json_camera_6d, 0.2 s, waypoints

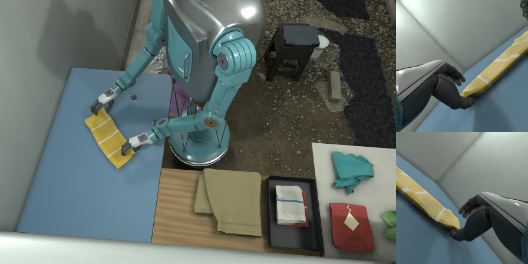R -506 -104 1319, -48 68 55, -59 22 -78, 46, tips 15 16 124, 21 78 125, 4 77 125. L -336 93 1235, -55 60 59, 67 -11 73, 46, tips 15 -16 124, 21 -77 125, 4 -77 125. Base. Camera 1213, 2 -40 -92
{"right": {"position": [-0.506, -0.104, 1.319], "rotation": [0.652, 0.698, -0.297, -0.589, 0.220, -0.777], "gripper": 0.046, "thumb": [0.015, 0.016, 0.124], "index": [0.021, 0.078, 0.125], "middle": [0.004, 0.077, 0.125]}, "left": {"position": [-0.336, 0.093, 1.235], "rotation": [-0.504, -0.794, 0.340, 0.669, -0.111, 0.735], "gripper": 0.046, "thumb": [0.015, -0.016, 0.124], "index": [0.021, -0.077, 0.125], "middle": [0.004, -0.077, 0.125]}, "base": [0.000, 0.000, 0.000]}

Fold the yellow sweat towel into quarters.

{"right": {"position": [-0.497, -0.112, 1.319], "rotation": [0.652, 0.698, -0.297, -0.589, 0.220, -0.778], "gripper": 0.046, "thumb": [0.015, 0.016, 0.125], "index": [0.021, 0.077, 0.126], "middle": [0.005, 0.077, 0.126]}, "left": {"position": [-0.324, 0.086, 1.235], "rotation": [-0.504, -0.794, 0.340, 0.669, -0.111, 0.735], "gripper": 0.046, "thumb": [0.015, -0.016, 0.125], "index": [0.021, -0.077, 0.126], "middle": [0.004, -0.077, 0.125]}, "base": [0.000, 0.000, 0.000]}
